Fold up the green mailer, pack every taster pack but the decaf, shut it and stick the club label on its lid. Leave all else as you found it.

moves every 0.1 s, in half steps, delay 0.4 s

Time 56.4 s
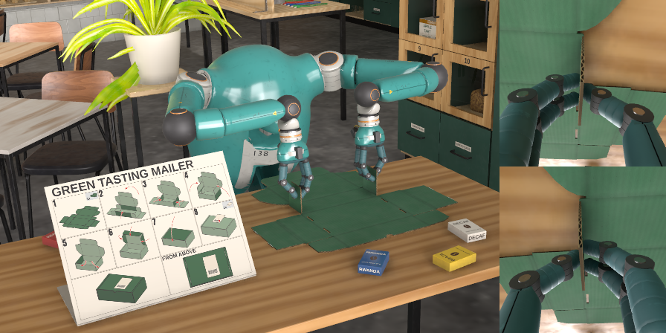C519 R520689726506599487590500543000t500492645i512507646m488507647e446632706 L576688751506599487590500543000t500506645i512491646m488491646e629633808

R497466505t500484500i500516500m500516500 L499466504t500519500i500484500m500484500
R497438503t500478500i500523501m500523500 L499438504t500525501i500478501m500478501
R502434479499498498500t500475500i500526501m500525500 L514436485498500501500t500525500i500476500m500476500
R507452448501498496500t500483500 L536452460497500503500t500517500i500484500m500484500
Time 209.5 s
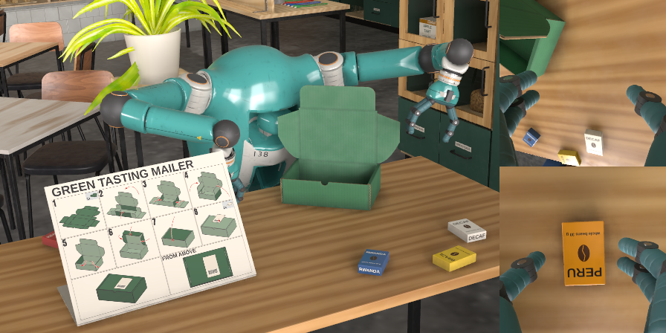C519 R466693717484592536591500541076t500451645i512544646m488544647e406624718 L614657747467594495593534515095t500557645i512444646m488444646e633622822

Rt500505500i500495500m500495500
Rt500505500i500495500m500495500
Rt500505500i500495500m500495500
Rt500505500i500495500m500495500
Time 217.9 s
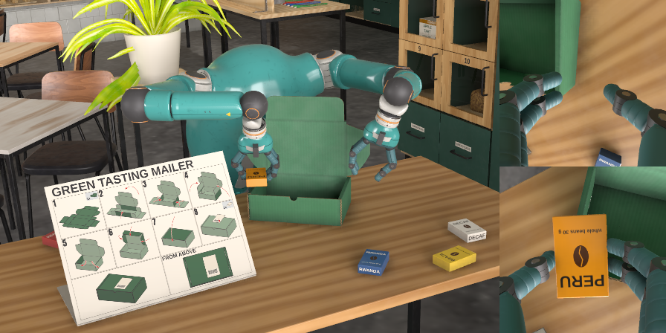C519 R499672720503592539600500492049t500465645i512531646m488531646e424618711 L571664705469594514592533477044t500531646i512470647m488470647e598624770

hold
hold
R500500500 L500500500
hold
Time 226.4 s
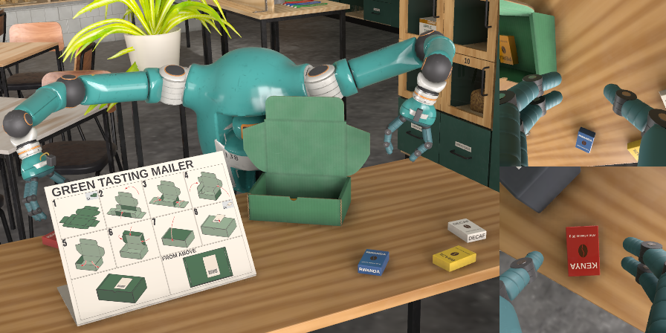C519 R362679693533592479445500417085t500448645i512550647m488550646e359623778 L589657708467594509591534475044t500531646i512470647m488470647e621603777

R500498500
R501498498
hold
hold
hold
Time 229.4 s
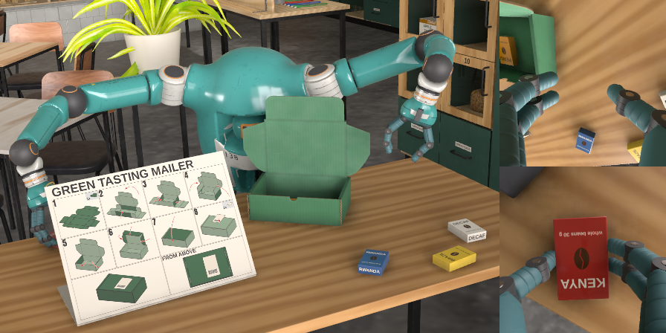C519 R363698693532592479445500417049t500465645i512532647m488532646e360630777 L589657708467594509591534475065t500542646i512460647m488460647e621603777

R500460500
R500424500
R505400503498496501500
R512394507500488500500
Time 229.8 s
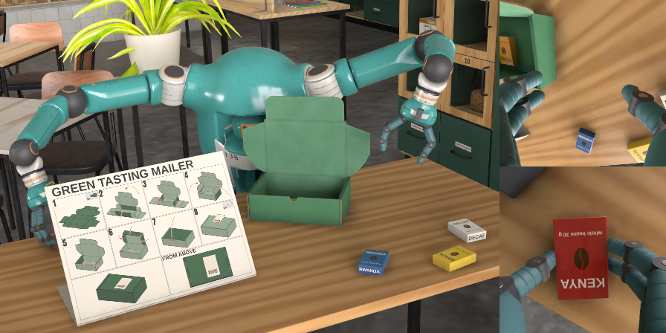C519 R363698693532592479445500417049t500465645i512532646m488532647e360630777 L589657708467594509591534475084t500552646i512450647m488450647e621603777

R536410514500468500500
R557434524500448500500e506474492
R572462531500434500500e509482487
R574486532502430499500e511494482
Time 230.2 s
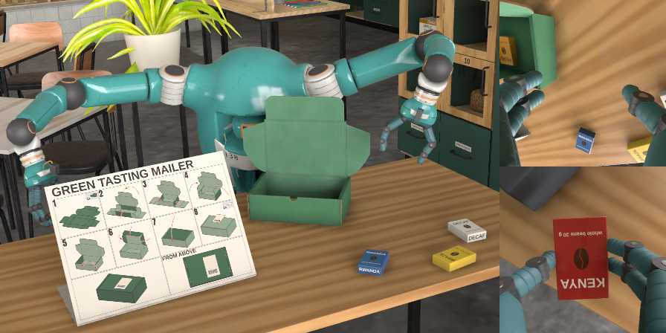C519 R364678693533592479448500415049t500465645i512532646m488532647e359623778 L589657708467594509591534475085t500552646i512450647m488450647e621603777

R576496531502430499500e513498479
R579500533502430499500
R579498533500430500500
R577500533500430500500
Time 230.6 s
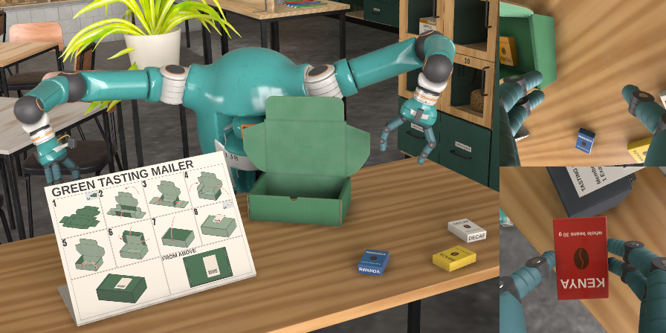C519 R378669699539592495489500401049t500465645i512532646m488531647e361619776 L589657708467594509591534475085t500552646i512450647m488450647e621603777

R578498531500430500500
R578498531500430500500e523500466
R579496533500430500500e526492467
R579496535502430499500
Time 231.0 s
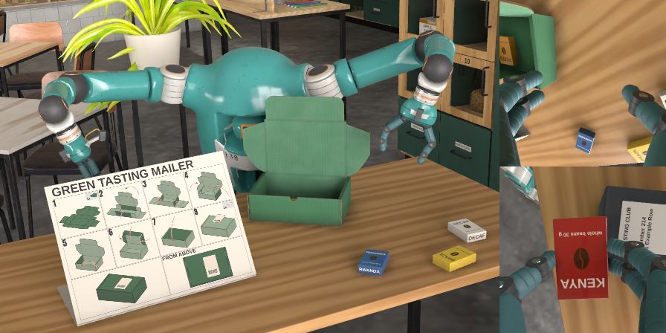C519 R395669707535592516541500409049t500465645i512532646m488531647e364619772 L589657708467594509591534475085t500552646i512450647m488450647e621603777

R579496533502432499500
R577502533500432500500
R567498530500440500500
R556498525500452500500e529490472
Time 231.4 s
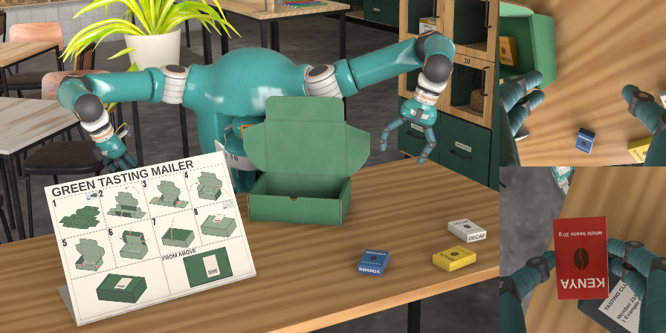C519 R412668714523592531581500441049t500465645i512532646m488531647e369619765 L589656708467594509591534475085t500552646i512450647m488450647e621603777

R531498514500472500500e520484484
R512500505
hold
hold
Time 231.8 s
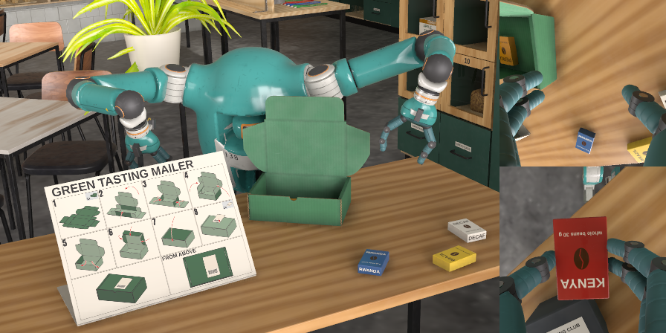C519 R426668721507592538598500481049t500465645i512532646m488531647e376619757 L589657708467594509591534475085t500552646i512450647m488450647e621603777

hold
hold
B499502499
B496507496
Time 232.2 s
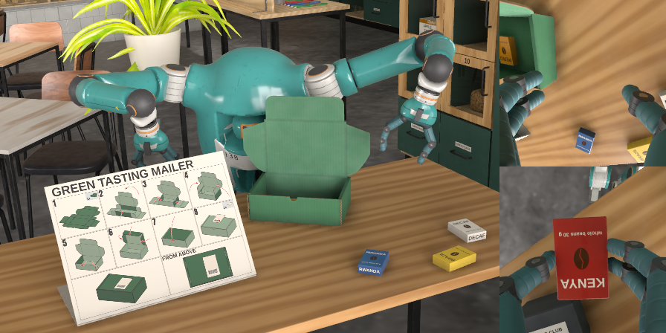C519 R427668721505592538599500486049t500465645i512532646m488531647e377618756 L589657708467594509591534475085t500552646i512450647m488450647e621603777

B492514492
B489521488
B486527484
B483531482
B482534480
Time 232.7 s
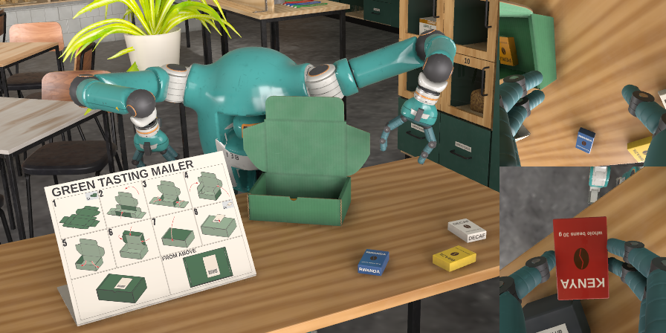C519 R428668723506592539599500484049t500465645i512532646m488531647e379618759 L590656708467594509590534474085t500552646i512450647m488450647e623603777

B482534480
B482533481
B483530483
B486525485
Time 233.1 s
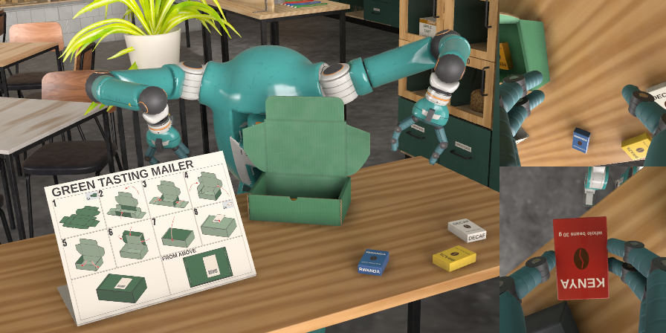C519 R438668730508592538598500479049t500465645i512532646m488531647e390618768 L598657707468594511589534469085t500552646i512450647m488450647e635603773

B490519488
B493513492
hold
hold
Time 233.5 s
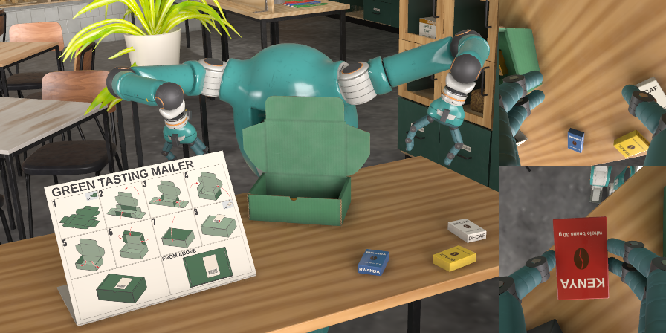C519 R448668737510592537597500474049t500465645i512532646m488531647e402618777 L607657705468594513587534464085t500552646i512450647m488450647e646603770

hold
hold
hold
hold
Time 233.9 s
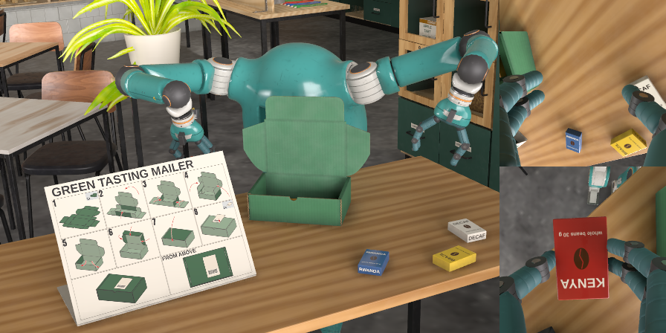C519 R450668738510592537596500473049t500465645i512532646m488531647e405618780 L609657705468594513586534463085t500552646i512450647m488450647e649603769

hold
hold
R541504490 L476508470494500495500
R585506478 L452518439489498493500
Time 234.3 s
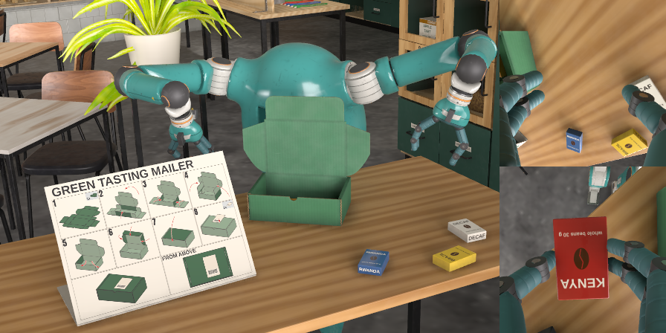C519 R450668738510592537596500473049t500465645i512532646m488531647e404618780 L608657704468594513587534463085t500552646i512450647m488450647e649603769

R614510470 L437526417488498489500
R624510467e575504436 L433526409486498488500
R626510468e585500437 L429524409484498488500
R625510471t500516496i500488498m500487497e593502441 L429524409482496489500
R627510470e602508444 L428526407482496489500
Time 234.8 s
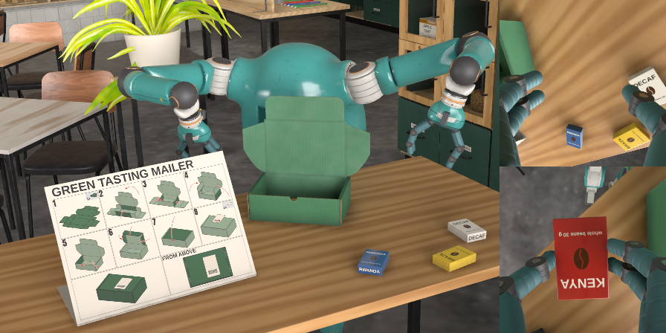C519 R461669735510592538596500473049t500465645i512532646m488531647e413619771 L602659696472596508588529463085t500552646i512450647m488450647e646605758

R624514469499500498500e606510451 L427526405484498488500
R612528477e597516462 L427526405484498488500
R592546487e580522474 L428526407482498489500
R555566502 L432530412484496490500
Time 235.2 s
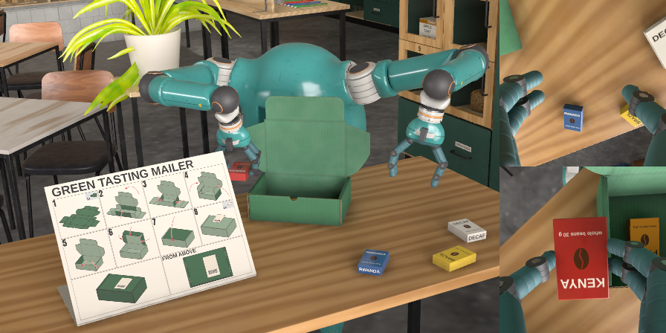C519 R488671728510592538596501473049t500465645i512532646m488531647e433620758 L587664676480598497591517462085t500552646i512450647m488450647e636611739

R523578514 L437536417487498491500
R504568513 L448544430489498493500e427522453
R500548508 L461546447
R501524504 L481530472
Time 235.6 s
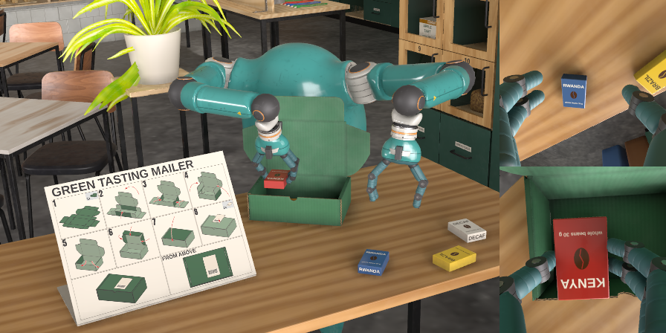C519 R511679724510592538596500473049t500465645i512532647m488532647e450625752 L571670656488598486592506462085t500552646i512450647m488450647e620617723

hold
L502500499
hold
hold
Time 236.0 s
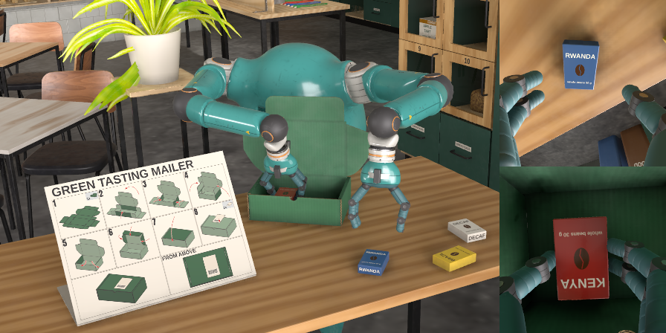C519 R512692727511592538596500473049t500465645i512532647m488532647e449631752 L561679642493598481593500463085t500552646i512450647m488450647e607622715

hold
hold
R498500499 L500500500
hold
hold
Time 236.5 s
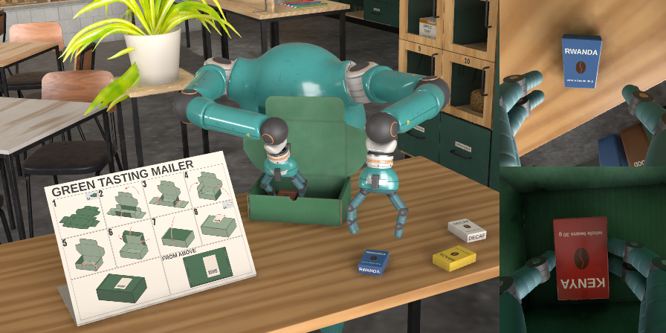C519 R512692727511592537596500473049t500465645i512532647m488532647e449631752 L561679642493598481593500463085t500552646i512450647m488450647e608622715

hold
Rt500508499i500494499m500493499 L497538497t500493500i500504500m500504500
R500498500t500501500i500499500m500499500 L494576495
R502498499t500499500i500502500m500502500 L494588495i500504500
R500490500t500498500i500503500m500503500 L498574492t500498500i500504500m500504500
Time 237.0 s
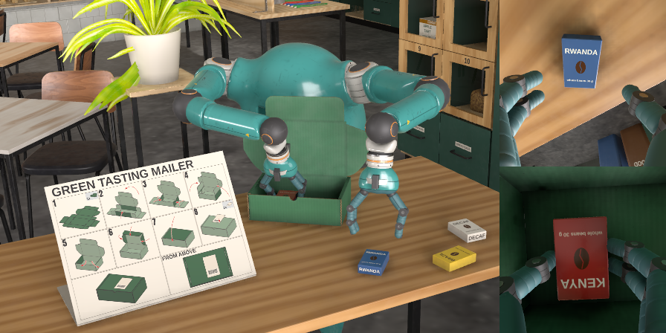C519 R512692726511592537596500473049t500465645i512532647m488532647e448631752 L561679642493598481593500463085t500552646i512450647m488450647e608622715

R499456496t500497500i500504500m500504500 L499544496i500505500m500504500
R491422490t500492500i500509500m500509500 L499514498t500504500m500504500
R469408495495500497500t500493500e469444509 Li500505500m500505500
R443412505488500493500t500496500 Li500505500
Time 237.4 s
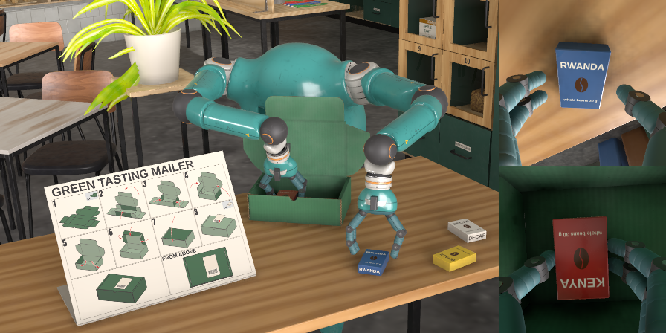C519 R512691726511592538596500473054t500463646i512534647m488534647e448631752 L560696641493598481593500463074t500545646i512454647m488454647e605629714

R411432525478502490500 Li500505500m500505500
R389454542473504487500 Li500505500m500505500
R380466553473506485500e349484596 Li500505500m500505500
R378466553471504486500e356482619 Li500505500m500505500
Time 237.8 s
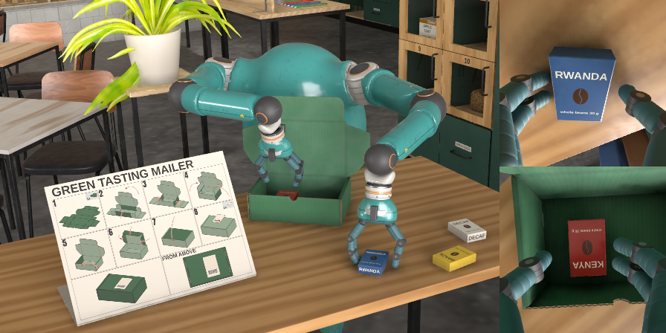C519 R506673726513593533596496473068t500456646i512542647m488542647e441621755 L560698640492598481593500463073t500549646i512459647m488459647e605630714

R381466555471504486500e375488632 Li500505500m500505500
R382468552473504487500e391492646 Li500505500m500505500
R393470547476504489500e419488641 Li500505500m500506500
R412474539480502489500 Li500505500m500506500
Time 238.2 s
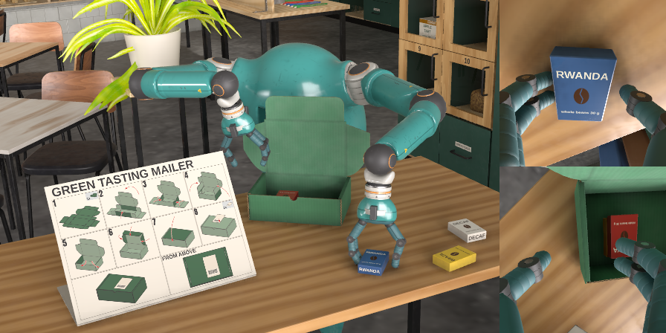C519 R481665735523597511594481472069t500456646i512543647m488542647e409616775 L560698640493598481593500463068t500549646i512464647m488464647e605630714

R451488523490502495500 Li500506500m500506500
R483496507498500499500 Li500506500m500506500
R499500498 Li500506500m500506500
Li500506500m500506500
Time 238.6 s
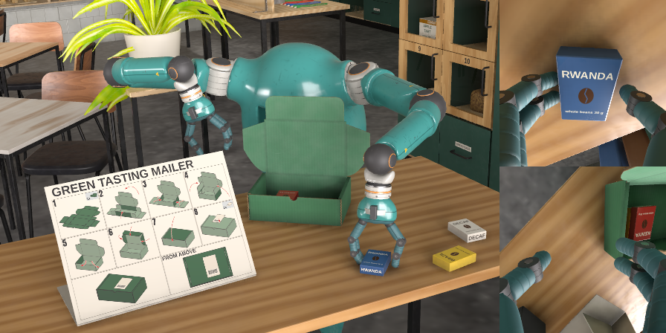C519 R459658745532594492591467475069t500456646i512543647m488542647e391614804 L560698641493598481593500463062t500549646i512469647m488470647e605630714

Li500506500m500506500
Li500506500m500506500
Li500506500m500506500
Li500506500m500502500
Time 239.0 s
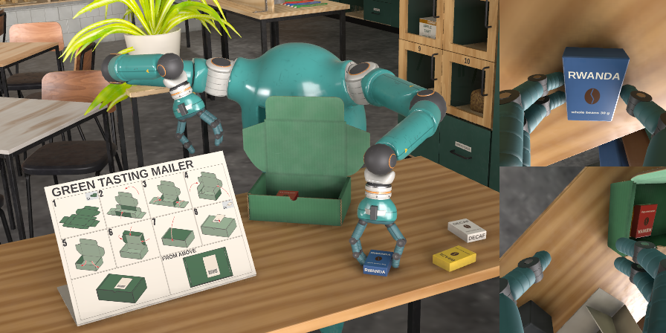C519 R457658746533594491591466475069t500456646i512543647m488542647e390614807 L560698640492598481593500463056t500549646i512476647m488476647e605630714

Lt500492500i500504498m500504498
Lt500485499i500507497m500508497
L500502500t500479498i500510495m500512495
Lt500481499i500511496
Lt500482499i500512496m500513496
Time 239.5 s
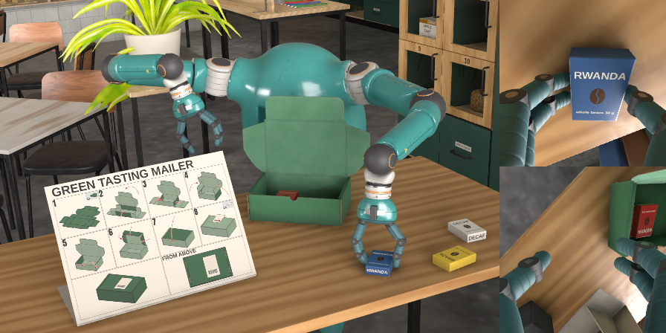C519 R457658746533594491591466475069t500456646i512543647m488542647e390614807 L560697640493598481593500463052t500550646i512481647m488481647e605630714

L500494500
L501460504
L502420506e510458505
L500394515500496500500e513444509
L495392531500486500500
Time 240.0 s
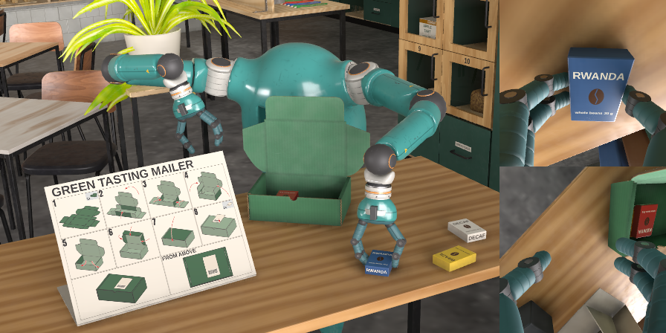C519 R457658746533594491591466475069t500456646i512543647m488542647e390614807 L560697640493598481593500463049t500547645i512481646m488481647e605630714

L485414561502466499500
L475444591502446499500
L468474610501434498500
L464494617501428498500
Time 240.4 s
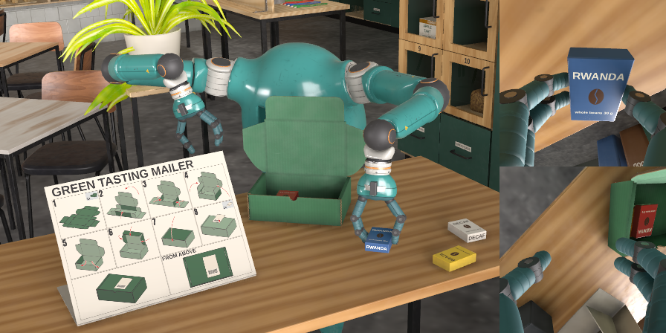C519 R457658746533594491591466475069t500456646i512543647m488542647e390614807 L559678644493598480594500467049t500547645i512481646m488481647e609620716

L462506618501426498500
L460508618500426500500e491486498
L460506618500426500500
L461506620502426499500
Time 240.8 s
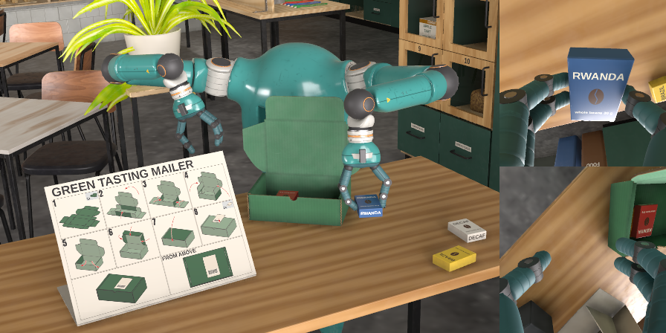C519 R457658746533594491591466475069t500456646i512543647m488542647e390614807 L553670666503598479599500512049t500547645i512481646m488481647e614615720

L461508620502426499500
L462506618501426498500
L463508613501428498500e450496480
L463518607502432499500e448500480
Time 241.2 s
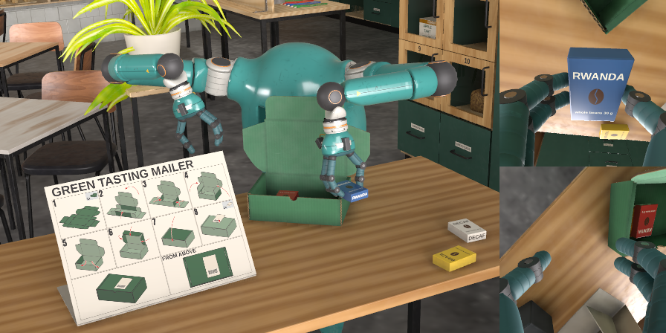C519 R457658746533594491591466475069t500456646i512543647m488542647e390614807 L545671691513598483579501561049t500547645i512481646m488481647e611612719

L475546568502452499500e461516482
L483574528502474499500e473532485
L492590500
L495584491501498502500
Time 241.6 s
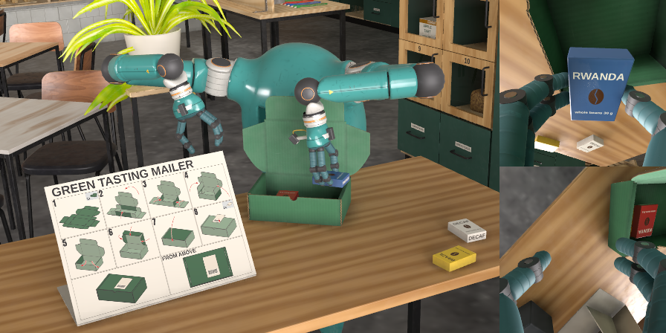C519 R457658746533594491591466475069t500456646i512543647m488542647e390614807 L538674716520598491538501593049t500547645i512481646m488481647e601612714

L498566492
L499546496
L499524498
L500508500500500500500
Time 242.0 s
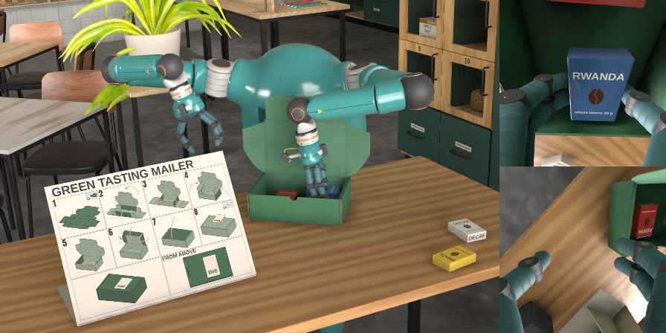C519 R457658746533594491591466475069t500456646i512543647m488542647e390615807 L535691718521598495527500596049t500547645i512481646m488481647e597620712

L500500500
hold
Lt500487499i500509497m500510496
Lt500496500i500503499m500504499
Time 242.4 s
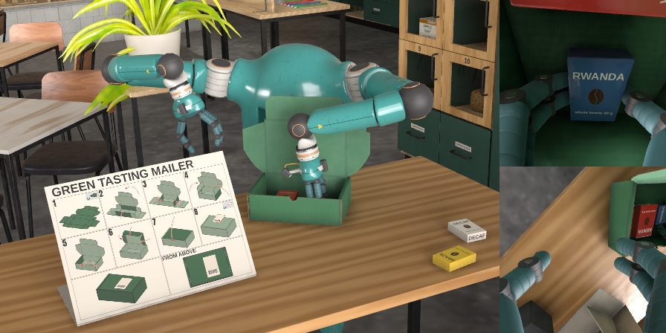C519 R457658746533594491591466475069t500456646i512543647m488542647e390615807 L535697718520598495527500596049t500547645i512481646m488481647e596624711

L500498500t500501500i500499500m500499500
L500496500t500502500i500498500m500498500
L500490500t500503500i500497500m500497500
L501458504t500504500i500496500m500496500
L502422506t500511500i500480500m500481499
L509398508500498500500t500513500i500472500m500471499e516442512
L519398501501494502500t500508500
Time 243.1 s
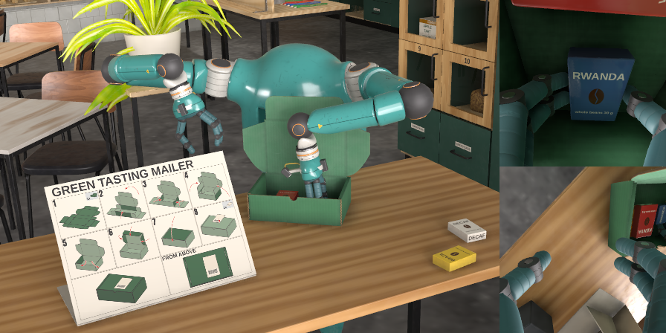C519 R457658746533594491591466475069t500456646i512543647m488542647e390615807 L535696718520598495527500596054t500550645i512478647m488479647e596623711

R500500500 L546430465500486506500t500501500
L572468426500476513500t500496500m500495500
L586490405498470515500t500494500
L589496400496468516500t500493500
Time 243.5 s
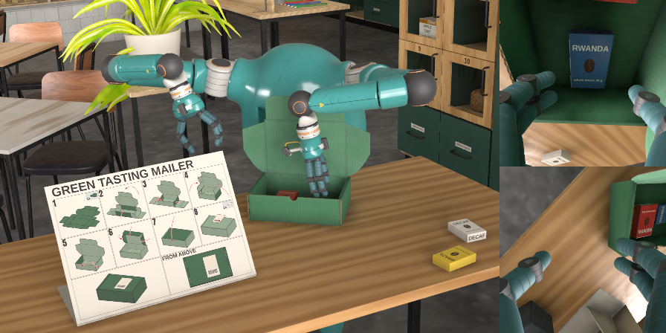C519 R457658746533594491591466475069t500456646i512543647m488542647e390614807 L537677719519598495525501597090t500562645i512455647m488455647e600613714

L587496401496468516500t500493500
L587496401496468516500
L589498400496470516500e540494536
L589498400496470516500
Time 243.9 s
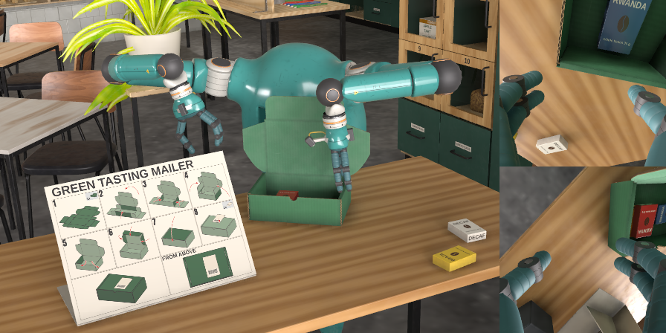C519 R457658746533594491591466475069t500456646i512543647m488542647e390614807 L554672701510599497505503600089t500556645i512450647m488450647e620612724

L587496401496468516500
L587498401496468516500
L587498401494470516500
L587498401494470514500
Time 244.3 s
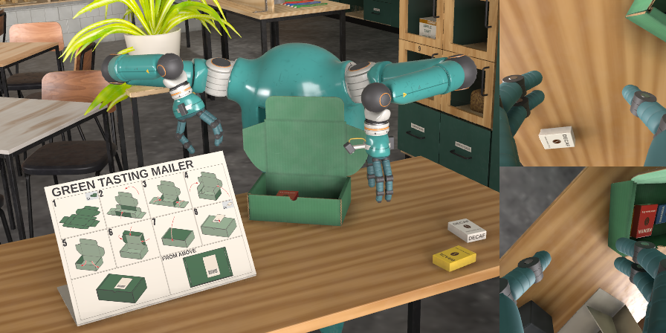C519 R457658746533594491591466475069t500456646i512543647m488542647e390614807 L573671679498600496481503598085t500552645i512450647m488450647e629611732

L584504404496470514500
L577510410497474511500
L565528424498484507500e454526459
L549544441497492503500e451530463
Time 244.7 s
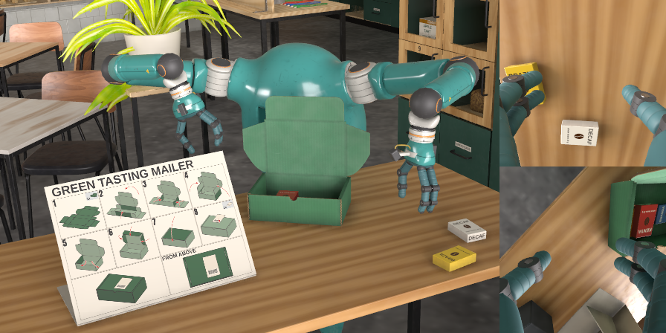C519 R457658746533594491591466475069t500456646i512543647m488542647e390614807 L592671658488599492459502591085t500552645i512450647m488450647e629614731

L527534465e470520478
hold
L499500498
hold
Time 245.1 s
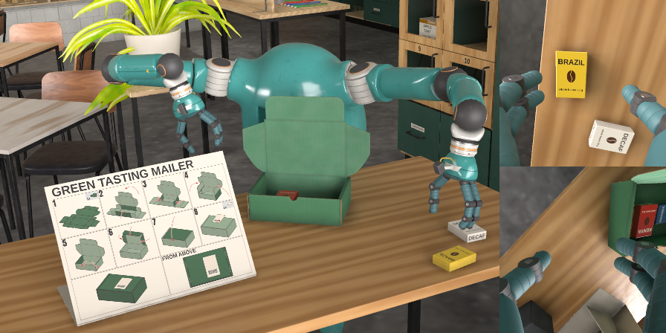C519 R457658746533594491591466475069t500456646i512543647m488542647e390614807 L606676641482598490447499585085t500552645i512450647m488450647e620620722

hold
hold
hold
L499526502t500497500i500505500m500505500
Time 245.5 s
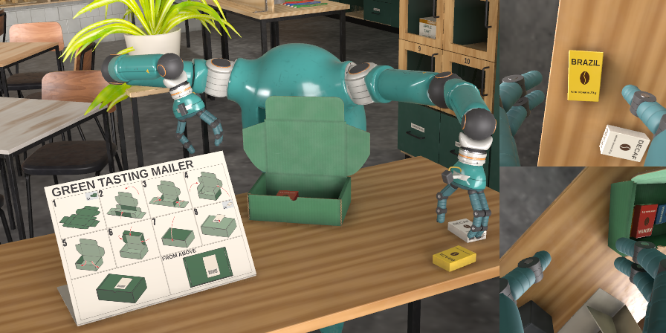C519 R457658746533594491591466475069t500456646i512543647m488542647e390614807 L607678640483598489447500585085t500552645i512450647m488450647e619621721

L497552505500502500500
L497564505t500497500i500505500
L497564505500502500500t500497500i500505500m500505500
L497560503t500497500i500505500m500505500
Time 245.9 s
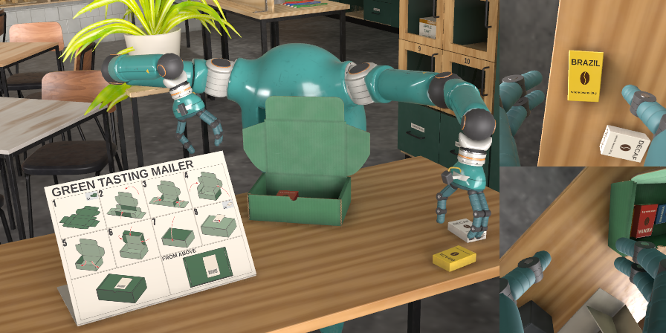C519 R457658746533594491591466475069t500456646i512543647m488542647e390614807 L607680640483598489447500585084t500551645i512450647m488450647e619622721

L498552501t500497500i500505500m500505500
L500530500t500497500i500505500m500505500
Lt500496500i500505500m500505500
Lt500495500i500505500m500505500
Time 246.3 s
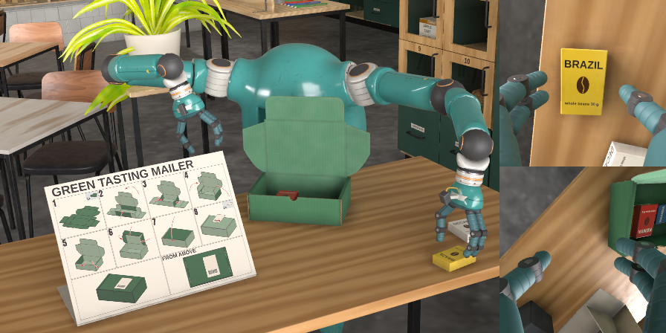C519 R457658746533594491591466475069t500456646i512543647m488542647e390614807 L607694641483598489448500586074t500548645i512457647m488457647e620627721

Lt500495500i500505500m500505500
Lt500495500i500505500m500505500
Lt500495500i500505500m500505500
Lt500495500i500505500m500505500
